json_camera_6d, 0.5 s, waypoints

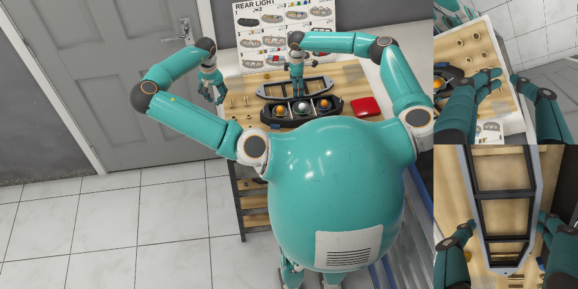R 320 -235 1624, 12 60 79, 8 79 -61, 102, tips 0 -59 147, 12 60 148, -12 59 147. L -9 -167 1468, 12 62 78, -95 -16 28, 13, tips 0 15 146, 12 -14 147, -12 -15 147. Base. Camera 2099, -12 -60 -79
{"right": {"position": [0.320, -0.235, 1.624], "rotation": [0.990, -0.134, -0.049, 0.077, 0.791, -0.607], "gripper": 0.102, "thumb": [0.000, -0.059, 0.147], "index": [0.012, 0.060, 0.148], "middle": [-0.012, 0.059, 0.147]}, "left": {"position": [-0.009, -0.167, 1.468], "rotation": [-0.295, 0.771, -0.565, -0.948, -0.161, 0.275], "gripper": 0.013, "thumb": [0.000, 0.015, 0.146], "index": [0.012, -0.014, 0.147], "middle": [-0.012, -0.015, 0.147]}, "base": [0.000, 0.000, 0.000]}

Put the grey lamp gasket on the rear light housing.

{"right": {"position": [0.319, -0.237, 1.621], "rotation": [0.990, -0.134, -0.049, 0.077, 0.791, -0.607], "gripper": 0.085, "thumb": [0.000, -0.037, 0.147], "index": [0.012, 0.042, 0.149], "middle": [-0.012, 0.041, 0.148]}, "left": {"position": [-0.009, -0.167, 1.468], "rotation": [-0.295, 0.771, -0.565, -0.948, -0.161, 0.275], "gripper": 0.012, "thumb": [0.000, 0.015, 0.146], "index": [0.012, -0.013, 0.146], "middle": [-0.012, -0.014, 0.147]}, "base": [0.000, 0.000, 0.000]}
